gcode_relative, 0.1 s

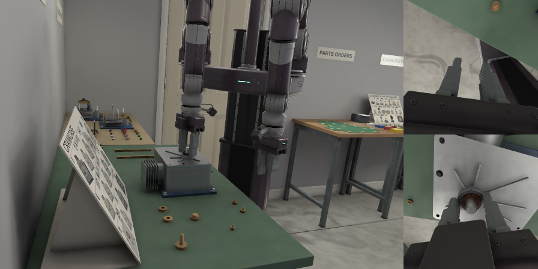R 300 -44 129, 0 0 -100, -28 -96 0, 42. L 245 219 101, 0 0 -100, -39 -92 0, 32. Base. Camera 1172 485 426, -85 -47 -23, -50 86 8

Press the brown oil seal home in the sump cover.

T1 G91 G1 X0.3 Y0.2 Z4.0 A0.0 B0.0 C0.0 S42.7
T2 G91 G1 X0.5 Y0.4 Z-0.3
